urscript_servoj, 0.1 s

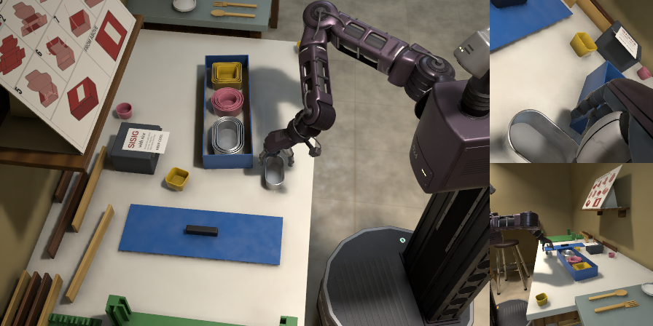R joints 98 51 -115 135 43 -79 104, 433 -148 60, -1 0 -100, 98 -18 -1, 44, tips 13 0 105, 13 78 106, 5 36 62, -8 34 55, -18 33 50. Torso joints 591. Base. Camera 636 701 1196, -9 -60 -79, -99 14 0
servoj([1.7120, 0.8882, -2.0155, 2.3571, 0.7437, -1.3851, 1.8195])
rq_move(114)
set_thumb([0.013, 0.000, 0.105])
set_index([0.013, 0.078, 0.106])
set_middle([0.005, 0.036, 0.062])
set_ring([-0.008, 0.034, 0.055])
set_little([-0.018, 0.033, 0.050])
set_torso([0.591])
set_base([0.000, 0.000, 0.0000])

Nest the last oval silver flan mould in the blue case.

servoj([1.6969, 0.8862, -2.0200, 2.3545, 0.7175, -1.3846, 1.8287])
rq_move(115)
set_middle([0.005, 0.037, 0.062])
set_little([-0.018, 0.033, 0.051])
set_base([0.000, 0.000, -0.0002])
